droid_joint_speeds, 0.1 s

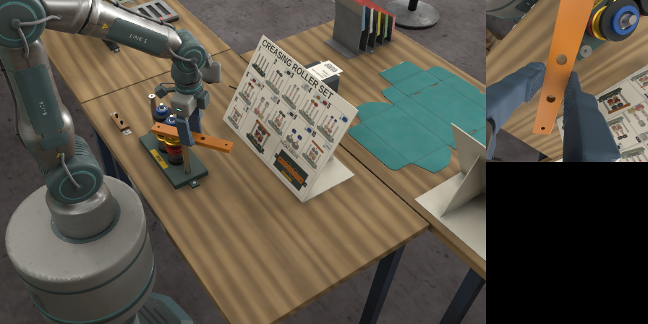R joints 14 -7 134 1 51 51, 342 -75 209, 3 1 -100, 91 40 3, 31. Torso joints 158. Base. Camera -264 -873 1111, 49 50 -71, 71 -70 0

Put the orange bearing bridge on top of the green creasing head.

[-0.75, -0.02, -0.14, -0.08, 0.13, 1.86, 0.75, 0.000, 0.000, 0.000, 0.00]
